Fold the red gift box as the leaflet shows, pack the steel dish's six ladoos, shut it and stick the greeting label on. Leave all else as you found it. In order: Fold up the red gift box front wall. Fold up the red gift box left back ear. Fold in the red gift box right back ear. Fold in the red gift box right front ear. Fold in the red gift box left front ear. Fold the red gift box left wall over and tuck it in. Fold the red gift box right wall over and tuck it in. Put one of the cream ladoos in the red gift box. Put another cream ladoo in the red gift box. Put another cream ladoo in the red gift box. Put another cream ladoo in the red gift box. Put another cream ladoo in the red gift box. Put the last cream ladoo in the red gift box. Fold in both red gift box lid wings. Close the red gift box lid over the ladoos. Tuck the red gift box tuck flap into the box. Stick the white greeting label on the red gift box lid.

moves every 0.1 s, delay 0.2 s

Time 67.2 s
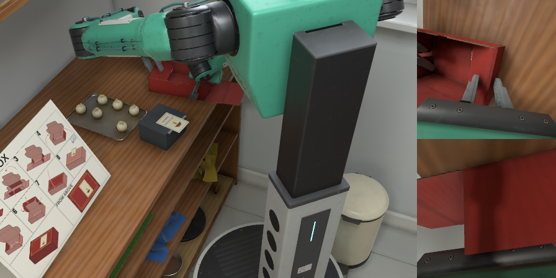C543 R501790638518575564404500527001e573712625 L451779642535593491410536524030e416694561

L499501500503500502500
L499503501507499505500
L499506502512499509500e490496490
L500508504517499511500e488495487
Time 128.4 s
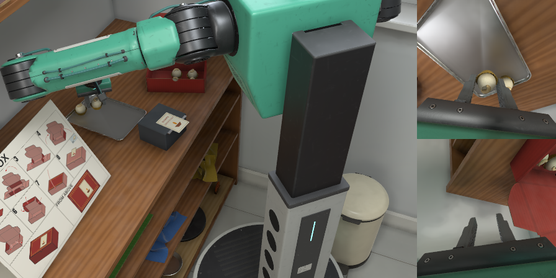C543 R518755660464566566411497455038e623685644 L403774593491596526405500469040e392679496

L538496538500507500500e505517540
L538496538500507500500e507517541
L539496537500507500500
L538496536500507500500
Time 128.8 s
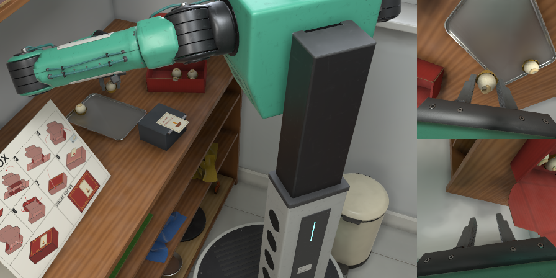C543 R518756660464566566411497455038e623685644 L416768606494596527403500478040e393683508

L538496537501507500500
L538496536501507500500
L538496536500507500500e517511544
L538497537500507500500e519509545
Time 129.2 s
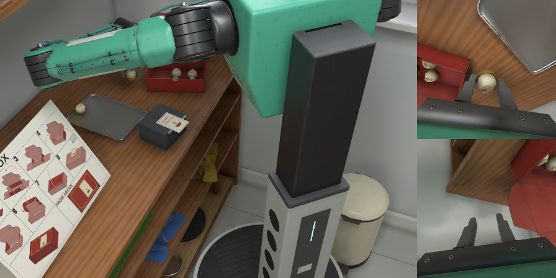C543 R518755660464566566411497455038e623685644 L432767622497596527401500488040e397690525

L538499537500507500500e522509544
L532508533500506501500
L524522527501504501500
L514534519501503500500
